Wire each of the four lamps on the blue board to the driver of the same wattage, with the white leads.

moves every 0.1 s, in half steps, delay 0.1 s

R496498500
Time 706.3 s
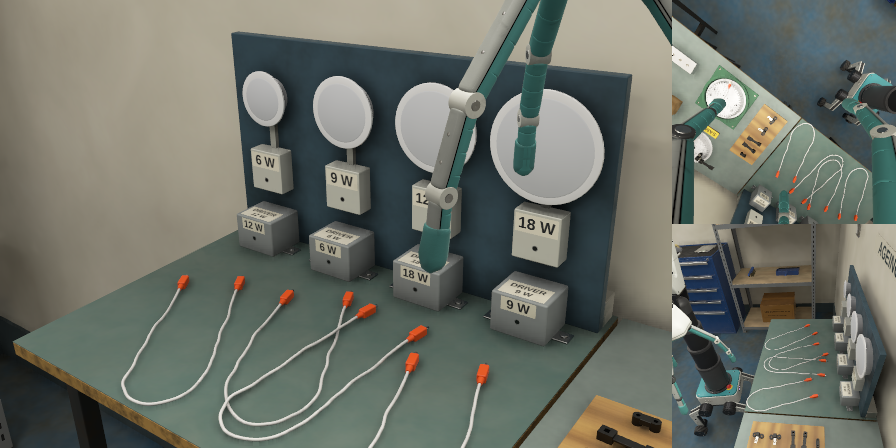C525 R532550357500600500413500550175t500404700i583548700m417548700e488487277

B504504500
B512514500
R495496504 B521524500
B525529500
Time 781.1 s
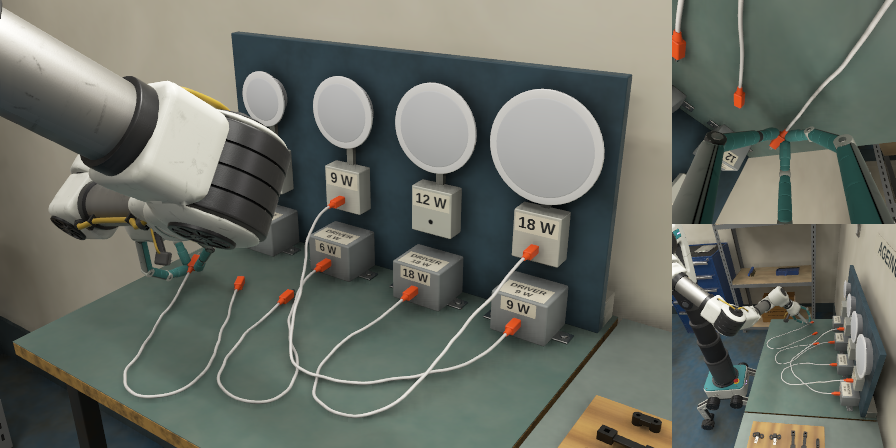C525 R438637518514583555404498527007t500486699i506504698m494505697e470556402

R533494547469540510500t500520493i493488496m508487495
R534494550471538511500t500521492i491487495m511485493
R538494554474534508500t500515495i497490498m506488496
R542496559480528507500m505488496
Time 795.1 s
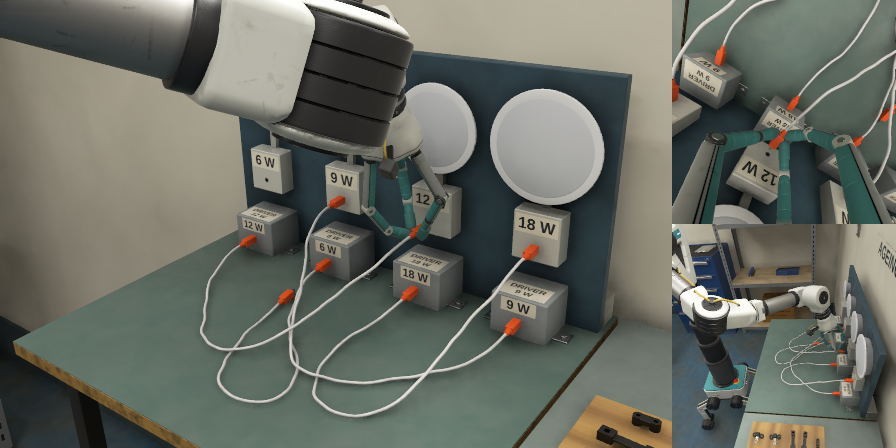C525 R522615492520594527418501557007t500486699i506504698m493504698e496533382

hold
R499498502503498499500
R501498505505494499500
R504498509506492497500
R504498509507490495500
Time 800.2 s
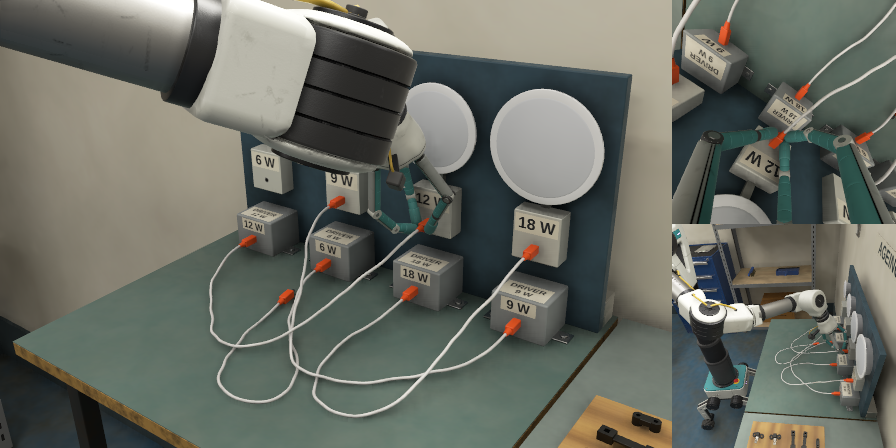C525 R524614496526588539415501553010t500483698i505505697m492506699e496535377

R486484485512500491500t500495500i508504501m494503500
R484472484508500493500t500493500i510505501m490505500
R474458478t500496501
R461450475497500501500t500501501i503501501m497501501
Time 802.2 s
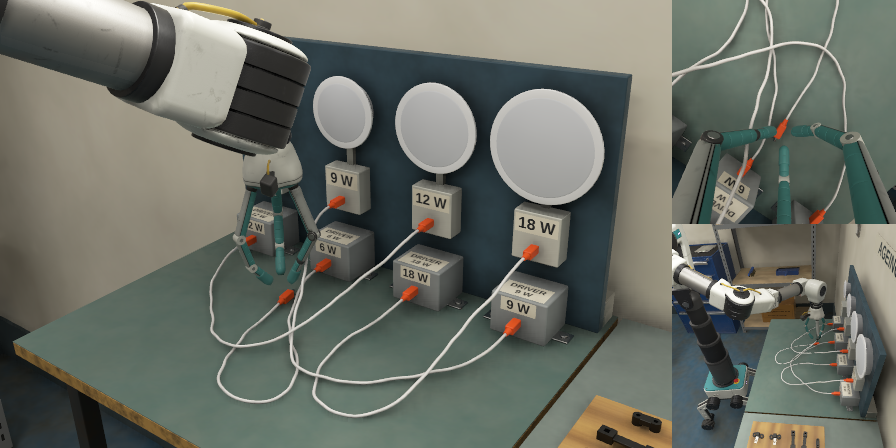C525 R474633499500600500412500547024t500481699i516509699m484509700e477541408

hold
hold
R498508499
R498520499
R498534499500498500500
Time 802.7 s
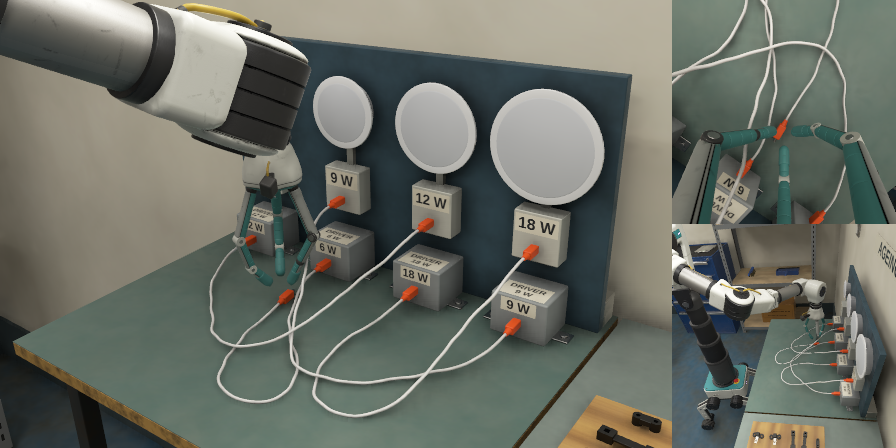C525 R474634499500600500412500547024t500481699i516509699m484509700e476542408

R498540499
R498536499
R497528498
R496516500
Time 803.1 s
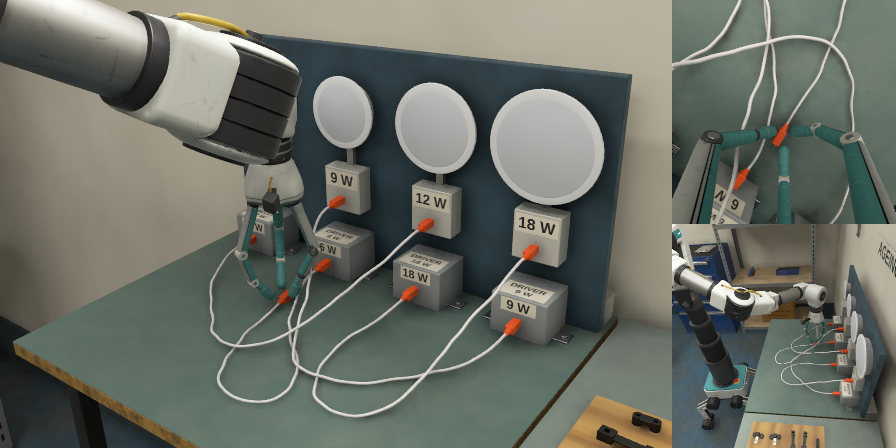C525 R474640499500600500411500547024t500481699i516509699m484509700e474544409

hold
R498502499
Rt500502500i498499500m502499500
Rt500505500i496498500m504498500
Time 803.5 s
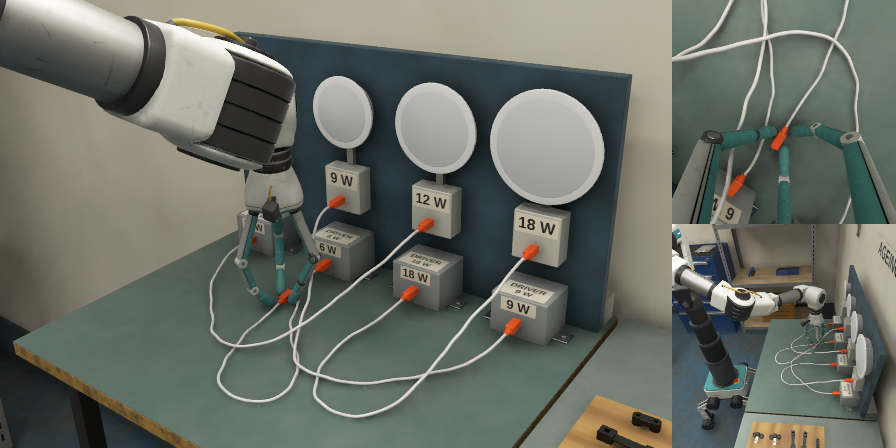C525 R474642499500600500411500546023t500482699i516509699m485509699e473545410

hold
Rt500505500i496498500m504497500
Rt500505500i496498500m504497500
Rt500499500i496497500m500499500
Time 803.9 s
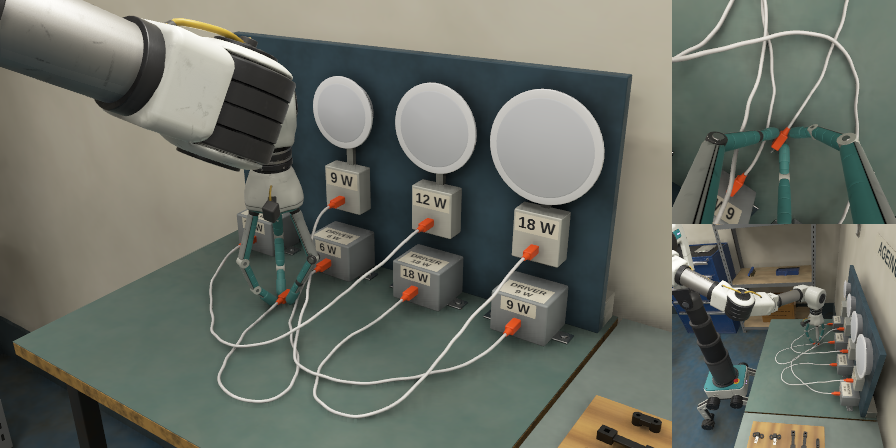C525 R474642499500600500411500546015t500486700i511507700m488508700e473545410

Rt500504499i496497499m504497499
Rt500506498i495496498m507496498
R499500497503500499500
R497500494514500492500m505496498
R496500491528500484500
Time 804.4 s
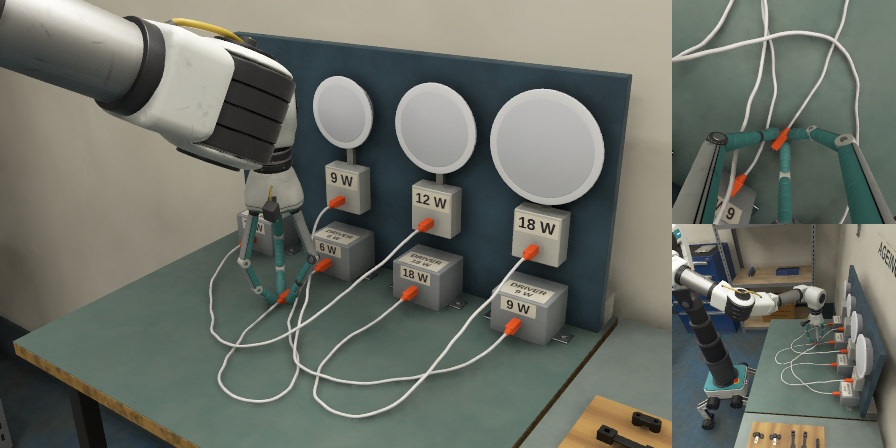C525 R474642499500600501411500546012t500487700i510507699m491507699e473545409

R493502489540500479500
R492502486545500478500
R489504487548498477500
R489506487546498476500e524534407
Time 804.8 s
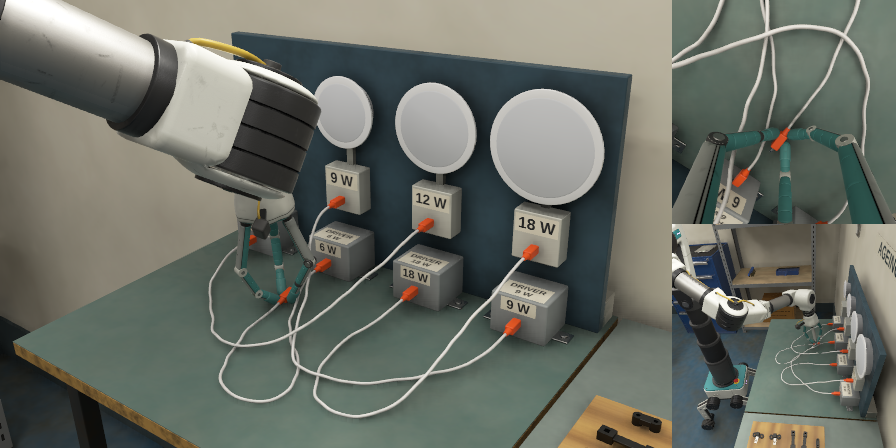C525 R475642499511597521411500546011t500487700i509507699m491507699e481550393

R489508487548500477500e513538413
R489508487548500477500
R488510489549500475500
R488508489546498476500
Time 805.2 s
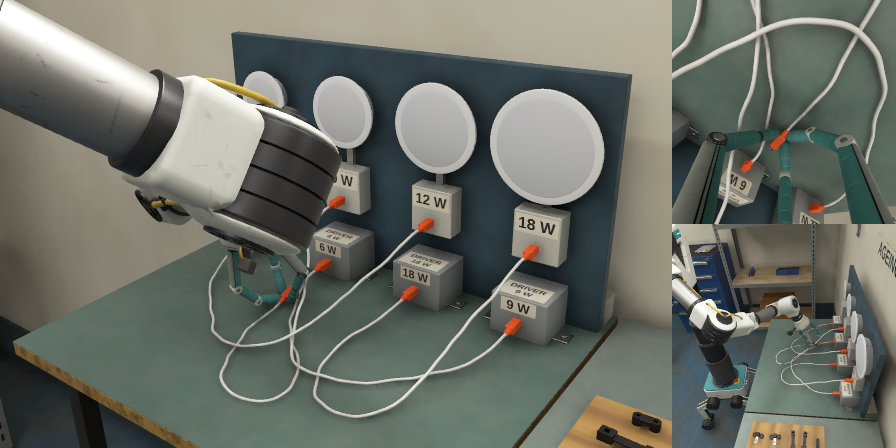C525 R474642498524586545411500546009t500486700i506506698m491507699e482556380

R491506492533498482500
hold
R494502499509500496500
R496502500
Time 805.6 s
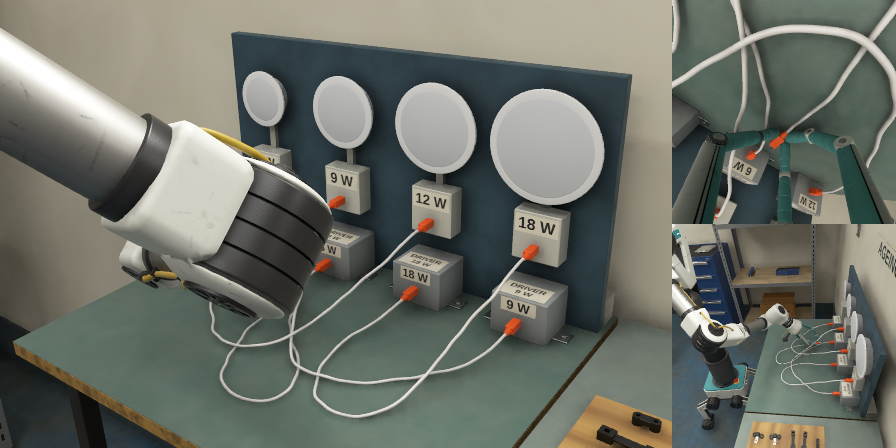C525 R474642498530575559411500546008t500486700i504506697m492506699e480561374

hold
hold
R496488500t500511496i496494498m508494496
R496472500t500517494i488490494m516489492
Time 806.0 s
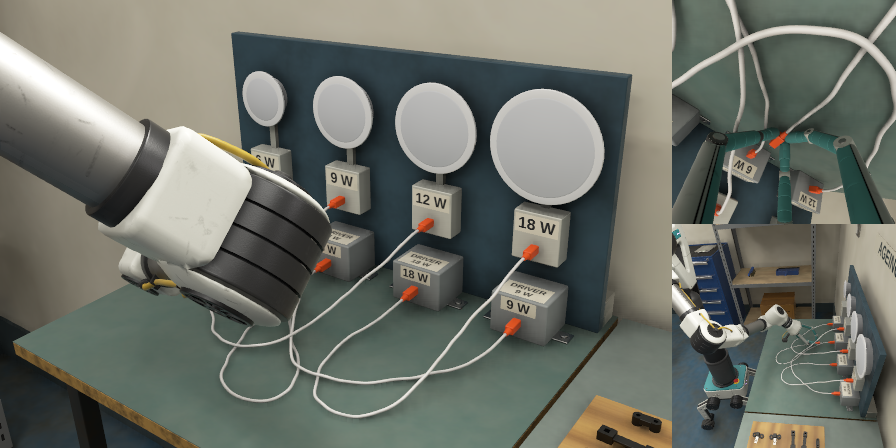C525 R474642498531574560411500546008t500486700i504506697m492506699e480561374

R495446504t500521492i483486491m521486490
R494424510497500501500t500518493i486488493m517488492
R482410531490502506500t500515495i490491495m512491494
R470406556483504509500
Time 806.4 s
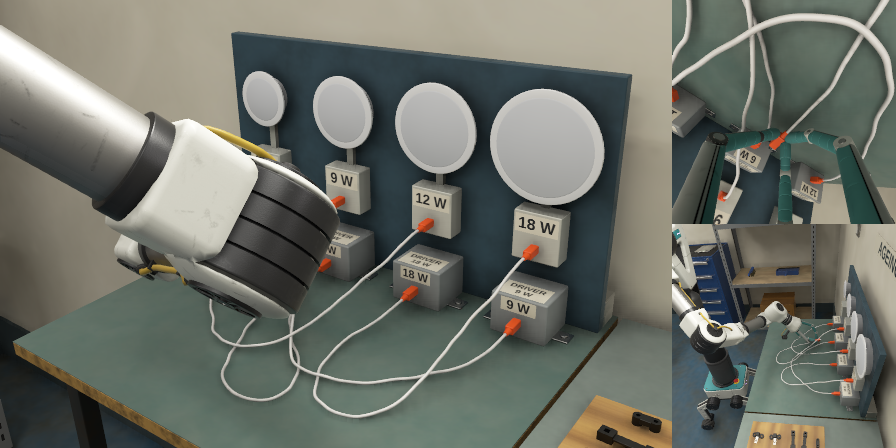C525 R474636499531574559411500546006t500487699i504506697m494506698e482559374

R455414582477506512500
R447426596473508514500
R439440606470508515500e452454650
R435450613470508515500
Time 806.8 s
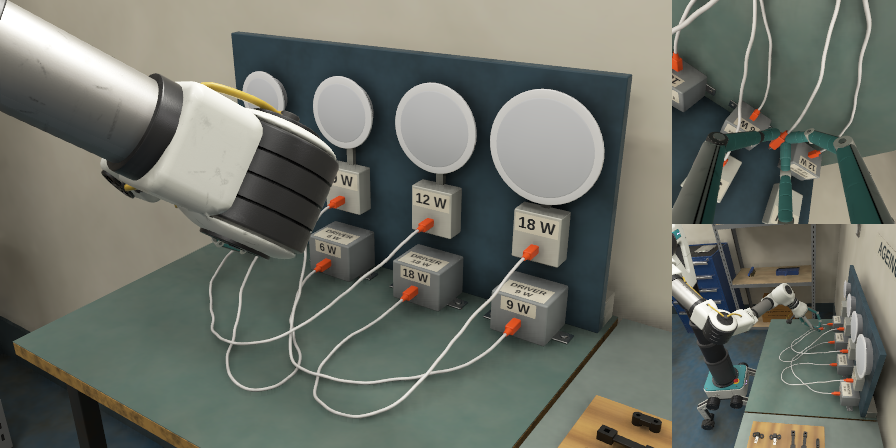C525 R468623509528582550413499549006t500487699i504506697m494506698e481553389

R437458616472506516500t500516495i488490495m513489494
R443462615475506515500t500515495i490490495m512490494
R463470603480506511500t500517494i487489494m515489493
R485478590486504508500t500519493i485487492m517487492
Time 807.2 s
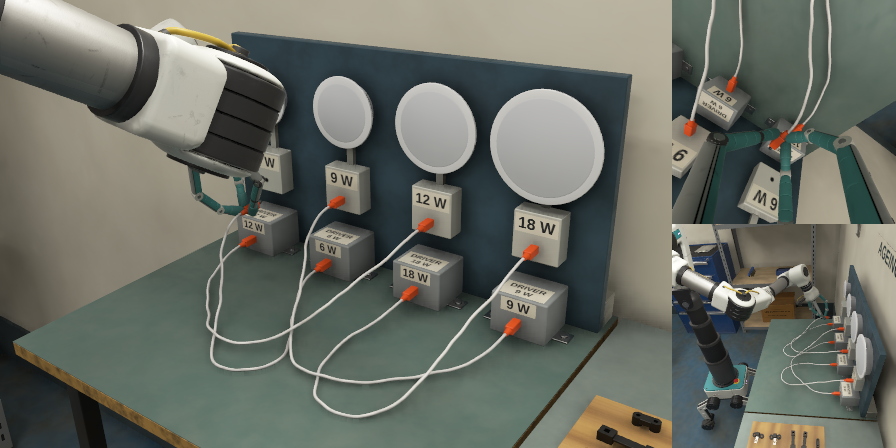C525 R458616529521592534415500553006t500487699i504506697m494506698e465543419

R506486570491502504500t500521492i482486490m519486490
R515492550
R513496529t500515495i490490495m512490495
hold
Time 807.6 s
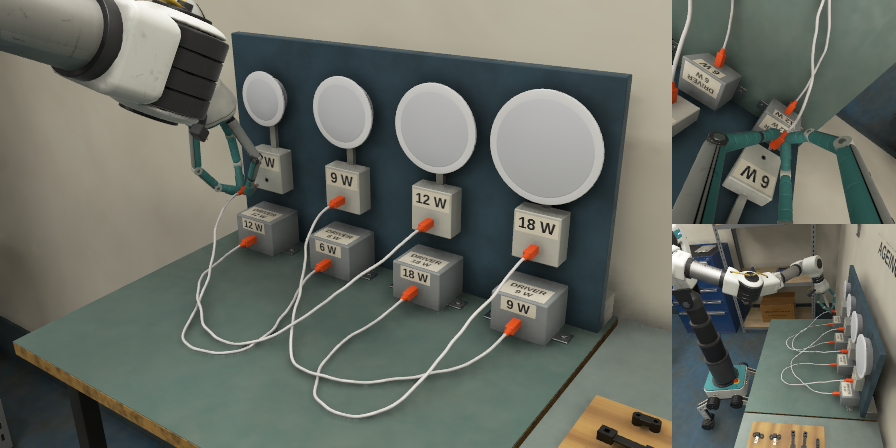C525 R458615540519594528416501554006t500488699i504506697m494506698e455538429

hold
Rm512490494
hold
hold
R499498502503498499500
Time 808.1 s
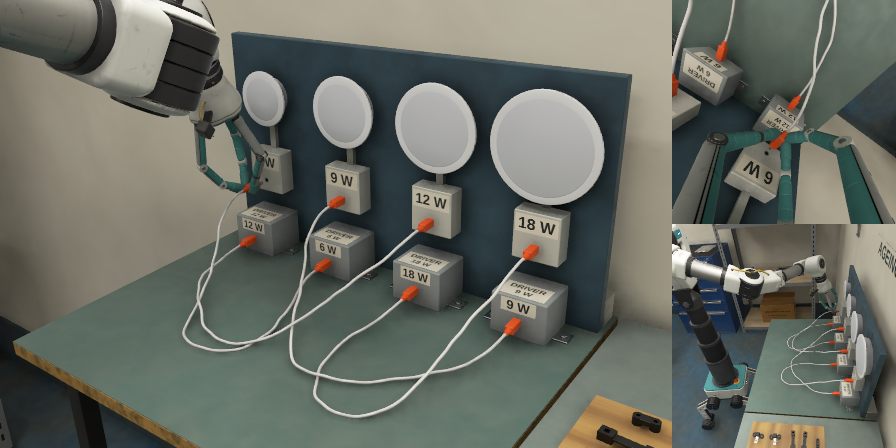C525 R459615541519594529416500554006t500487699i504506697m494506698e455538429

R502498504504494498500
R505500507506492497500
R505500507506492497500
R505498507
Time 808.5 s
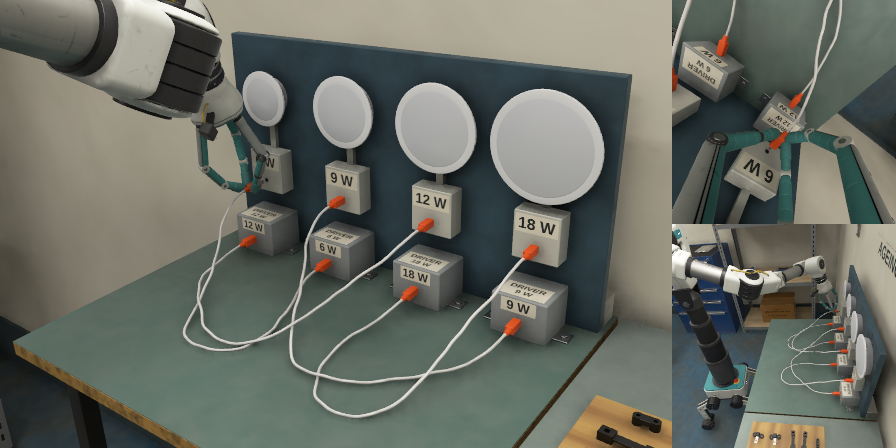C525 R460615543519593532414500551006t500487699i504506697m494506698e456538428

R505496507504496498500
R505496507501498498500
R503496506
R502496504
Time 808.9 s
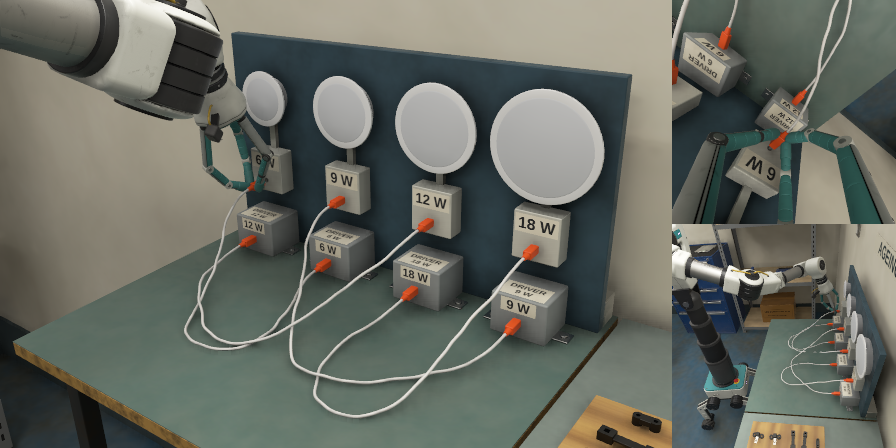C525 R461615544519592533413500549006t500487699i504506697m494506698e456538429

R502496504
R501496503t500517494i487489494m514488493
Rt500519493i484488492m516487491
Rt500520492i482486490m518485490
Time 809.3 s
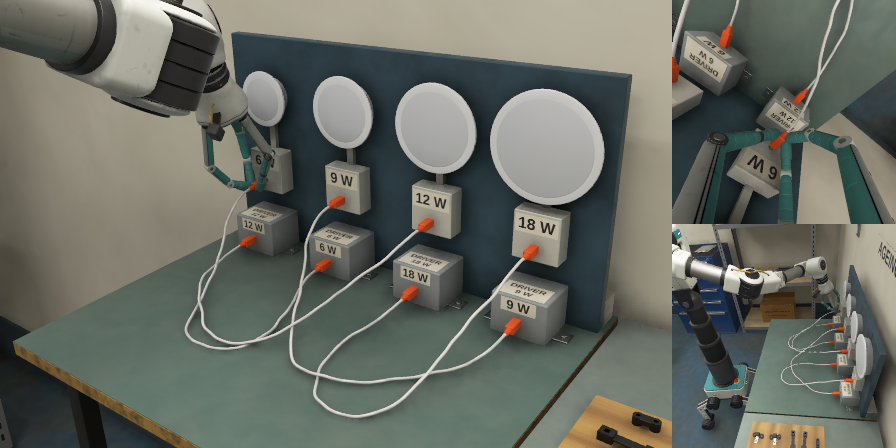C525 R461615544519593533413500549006t500487699i504506697m495506698e455538429

hold
Ri482486491
hold
Rt500530487i471480483m530479482
R499496502t500539481i460474473m540473473
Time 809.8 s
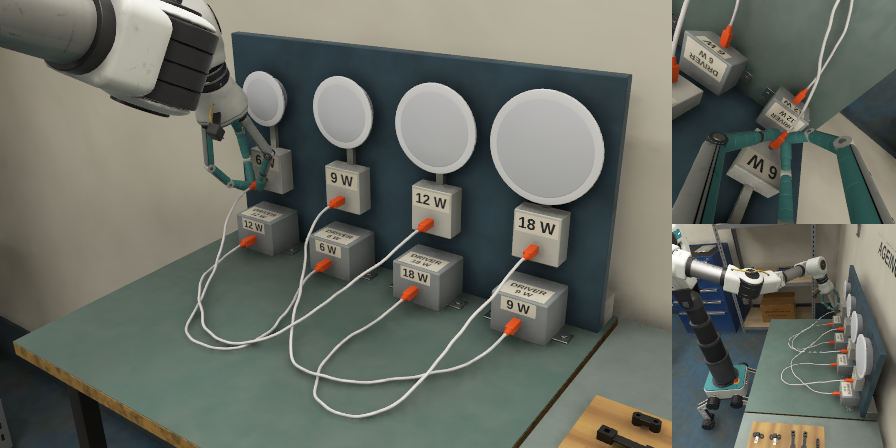C525 R461615544519593533413500549005t500488699i504506697m495506698e455538429

R501494503t500540480i460473472m541472471
R502494504
R505494507t500538481i460472472m541471471
R506494510
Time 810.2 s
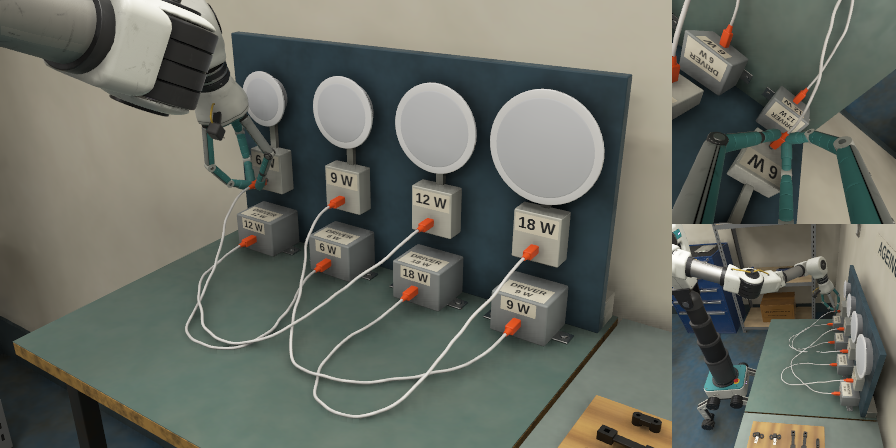C525 R461615545519593533413500549005t500489698i503506697m496507697e455537430

R507492511
R509492512
R507492511
hold
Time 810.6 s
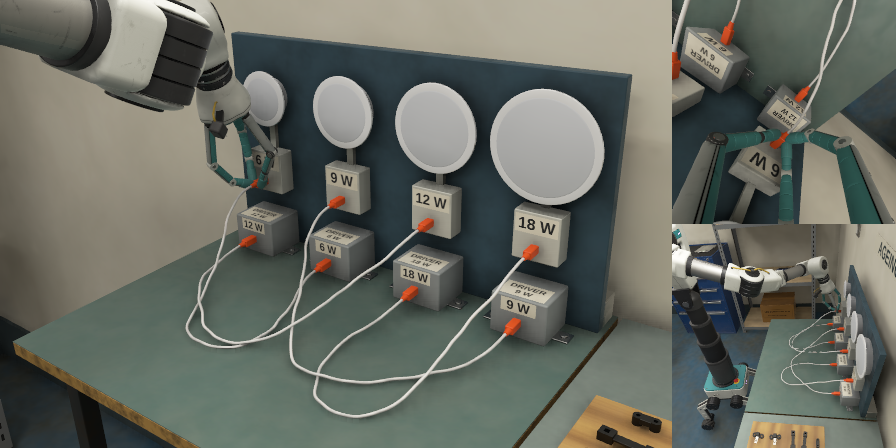C525 R462614546519593532413500549005t500489698i504506697m496507697e453537431

R503494506
R499494502
R498496496
R494496494
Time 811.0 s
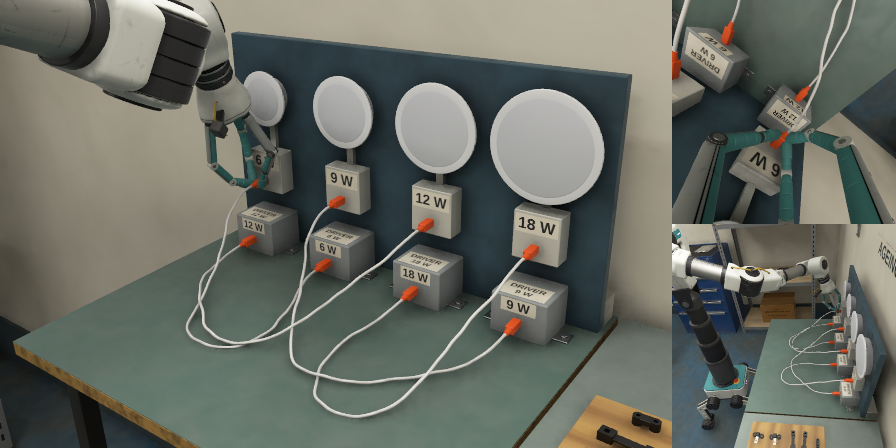C525 R462614546519593532413500549004t500489698i503506697m496506697e454537431

R493498492
Ri461473473m537470472
hold
Rt500539481m536469472
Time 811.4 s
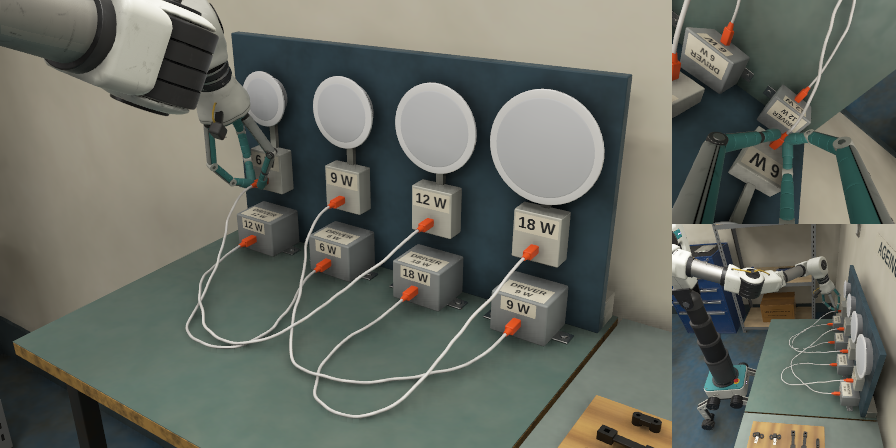C525 R462615545519592533413500549004t500489698i502506696m498507697e455537430

hold
hold
R494496494505500496500t500520492i480486489m520483488
R494498494508500493500t500500499i500500501m501500500
R493498492513500489500t500499500i501500500m499500500
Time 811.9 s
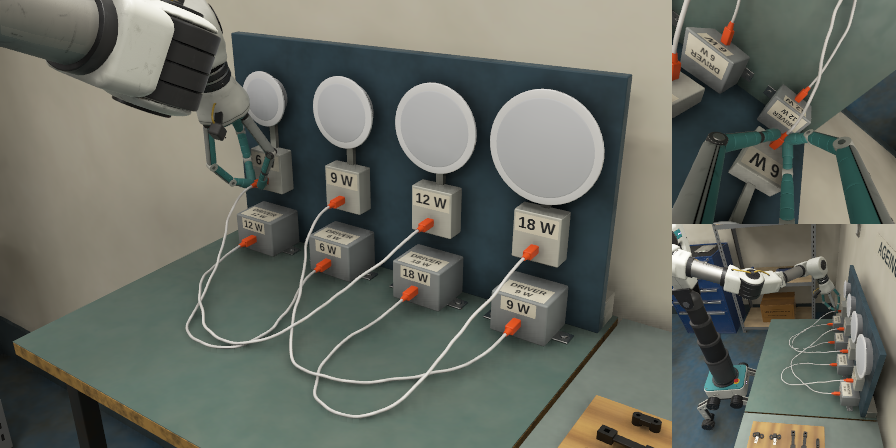C525 R462614545520592534413501549004t500488698i502506697m498507697e455538429

R492498491513500489500t500499500i501501500m499501500
R490498490516500488500t500499500i501501499m499500499
R486496488515500490500t500499499i502501499m499500499e521518475
R486486485512500491500t500493500i509503501m491503500e523510476
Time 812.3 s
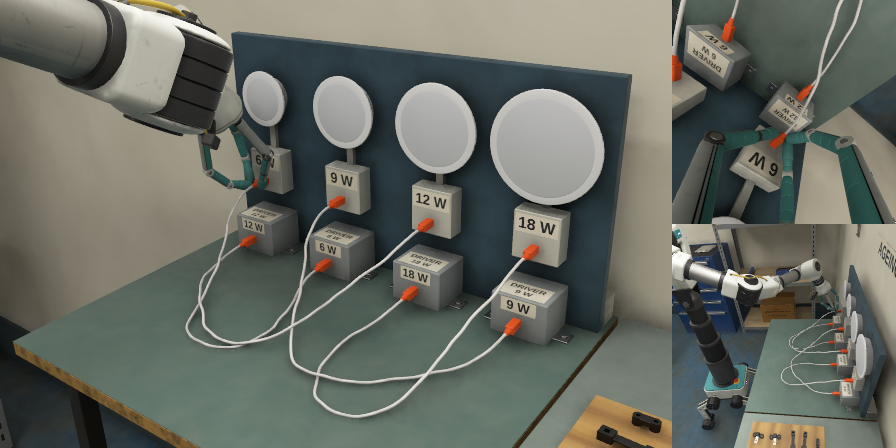C525 R461614544525588541413502549010t500485699i505507697m494509698e459541425

R483474481508500493500i510503502m490502501
R480462475t500496501i509502502m491501502
R475450467t500498500i507502501m493501501
R466434450t500493501i510504501m491504501
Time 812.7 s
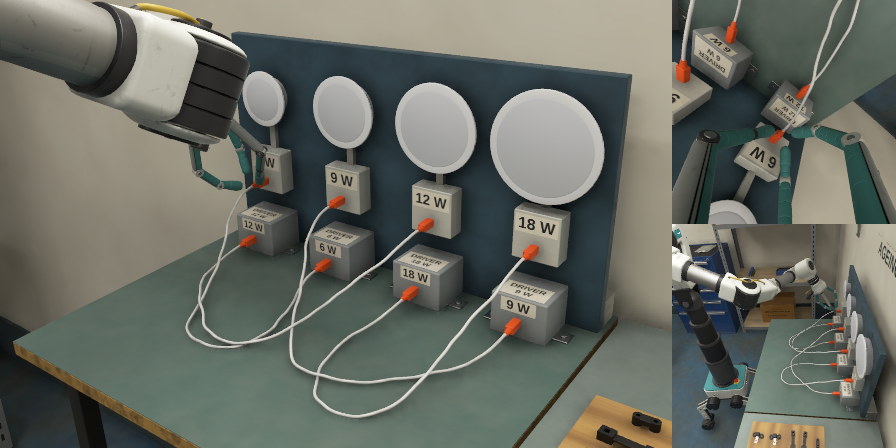C525 R459610542528585545413503549027t500479699i515510699m484511699e463543421

R459426430t500487501i513507501m488506501
R452424412t500484500i515508500m486508500
R450426402t500484500i515508500m485508500
R450432402t500489500i511506500m489506500e543496458
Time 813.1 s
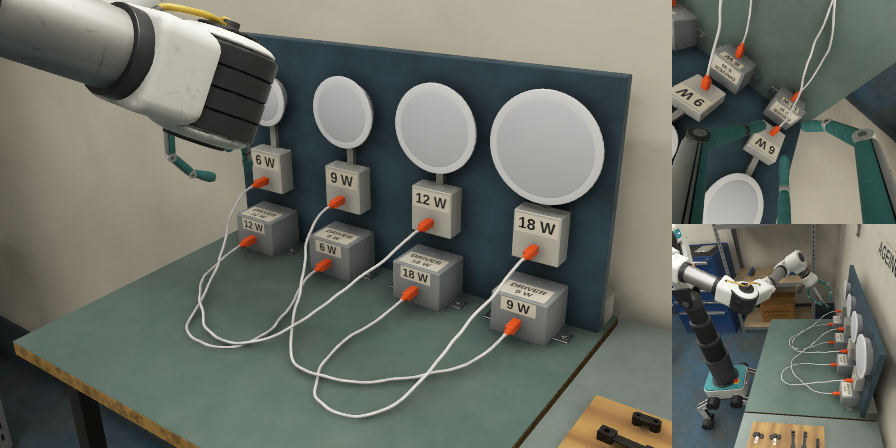C525 R453599531528584546413502549061t500462700i532518699m469519700e469542415

R455438407t500494500e537494464
R462450425m497501500e528494472
R472464445e517496482
R481478468
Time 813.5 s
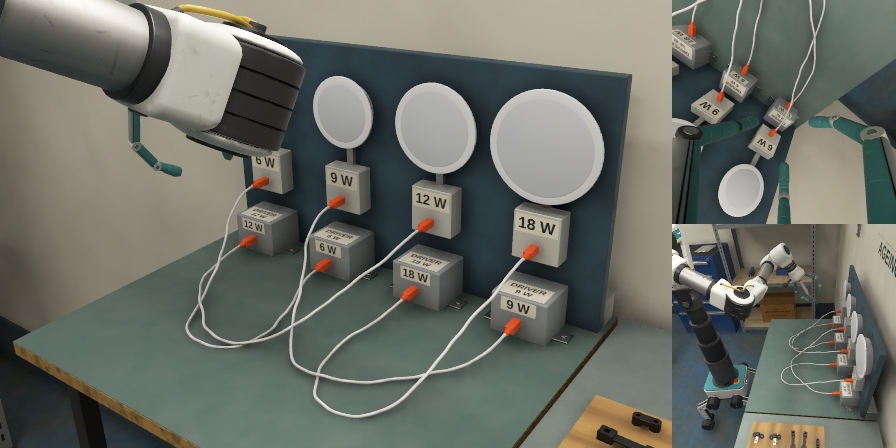C525 R446590516528584546413502549079t500454700i540523699m460523700e476542409

hold
R494494494
hold
hold
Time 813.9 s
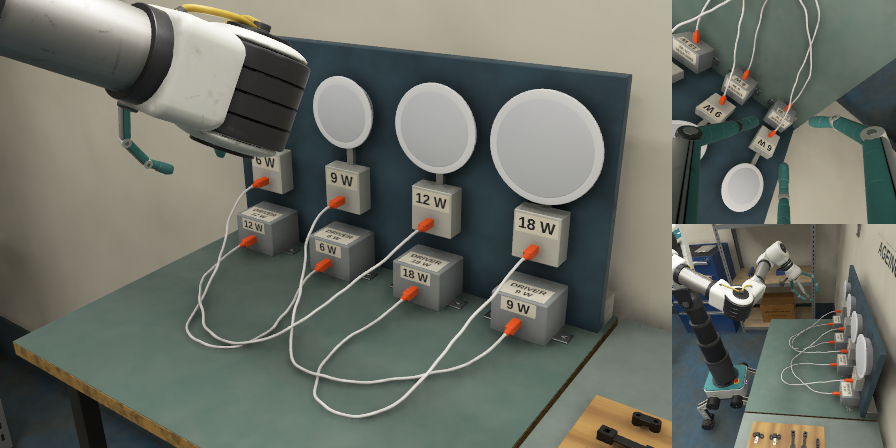C525 R445588514528585545413503549079t500454700i540523699m460523700e477541408

hold
hold
hold
hold
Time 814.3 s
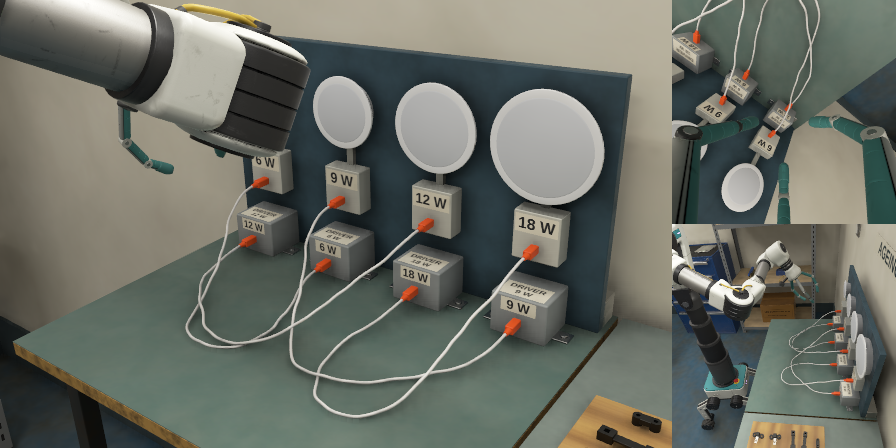C525 R445588514528585545413503549079t500454700i540523699m460523700e477541408

hold
hold
hold
hold
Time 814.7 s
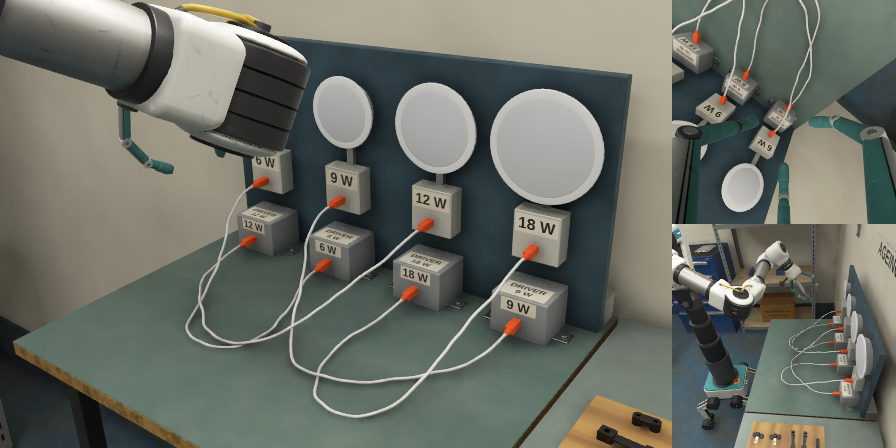C525 R445588514528585545413503549079t500454700i540523699m460523700e477541408

done
